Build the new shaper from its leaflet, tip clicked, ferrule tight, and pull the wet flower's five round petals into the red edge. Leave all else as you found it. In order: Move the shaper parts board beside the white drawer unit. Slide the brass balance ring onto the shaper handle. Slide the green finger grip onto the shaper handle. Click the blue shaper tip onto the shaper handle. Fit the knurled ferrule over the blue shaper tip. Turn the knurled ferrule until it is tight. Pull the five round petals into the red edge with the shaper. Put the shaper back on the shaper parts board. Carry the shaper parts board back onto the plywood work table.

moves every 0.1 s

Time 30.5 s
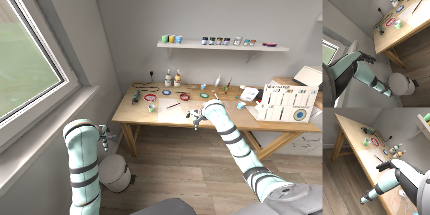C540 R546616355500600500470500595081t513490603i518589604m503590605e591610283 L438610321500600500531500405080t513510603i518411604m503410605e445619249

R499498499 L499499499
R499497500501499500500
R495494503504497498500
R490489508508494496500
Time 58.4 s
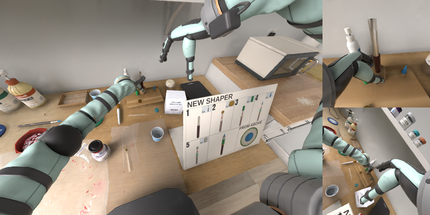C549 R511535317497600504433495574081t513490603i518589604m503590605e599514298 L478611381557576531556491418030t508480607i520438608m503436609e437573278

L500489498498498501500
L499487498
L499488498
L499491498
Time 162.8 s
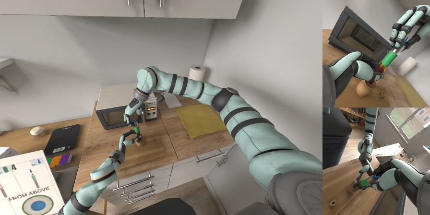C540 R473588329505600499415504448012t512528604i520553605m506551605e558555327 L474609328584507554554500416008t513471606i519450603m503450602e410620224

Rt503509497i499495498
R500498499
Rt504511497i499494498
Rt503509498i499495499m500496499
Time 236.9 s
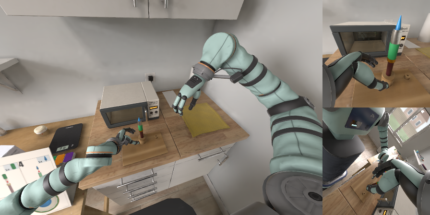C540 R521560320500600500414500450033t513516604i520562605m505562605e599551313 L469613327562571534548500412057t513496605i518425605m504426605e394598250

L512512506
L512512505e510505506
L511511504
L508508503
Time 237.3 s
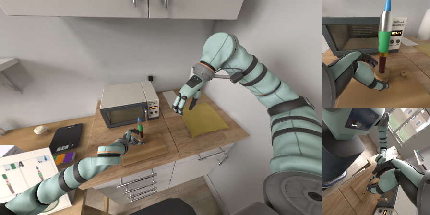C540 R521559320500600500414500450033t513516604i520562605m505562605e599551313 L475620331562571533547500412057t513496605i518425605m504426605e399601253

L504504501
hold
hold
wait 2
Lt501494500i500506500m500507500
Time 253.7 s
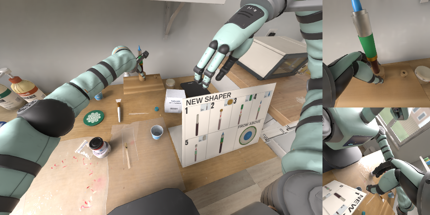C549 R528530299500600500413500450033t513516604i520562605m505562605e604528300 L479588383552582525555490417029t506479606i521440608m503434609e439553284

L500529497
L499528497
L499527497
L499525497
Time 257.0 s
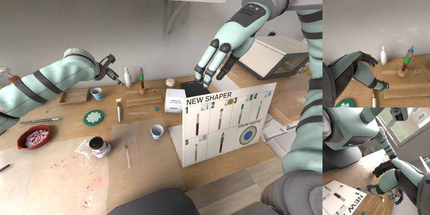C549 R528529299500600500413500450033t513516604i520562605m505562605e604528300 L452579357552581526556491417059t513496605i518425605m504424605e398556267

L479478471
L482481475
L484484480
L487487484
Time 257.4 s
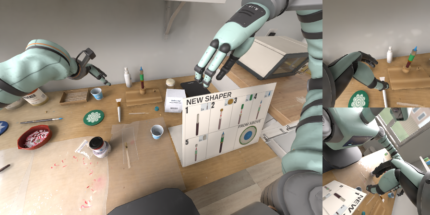C549 R528529299500600500413500450033t513516604i520562605m505562605e604528300 L444571347552582526556491417058t513496605i518425605m504425605e388552259

L491490488
L495493491
L497496495
hold
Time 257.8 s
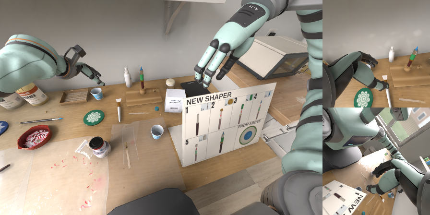C549 R528529299500600500413500450033t513516604i520562605m505562605e604528300 L441569343552582525555490417058t513496605i518425605m504425605e385550256

hold
hold
hold
hold
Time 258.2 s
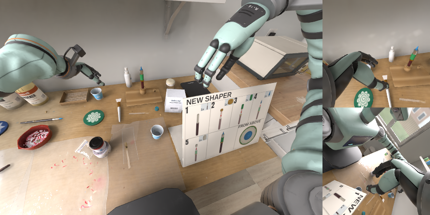C549 R528529299500600500413500450033t513516604i520562605m505562605e604528300 L441569343552582525555490417058t513496605i518425605m504425605e385550256

hold
hold
hold
hold
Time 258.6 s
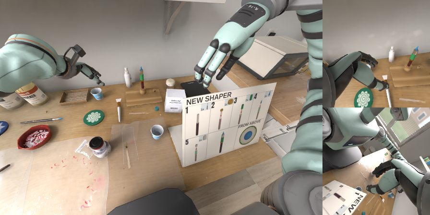C549 R528529299500600500413500450033t513516604i520562605m505562605e604528300 L441569343552582525555490417058t513496605i518425605m504425605e385550256

done
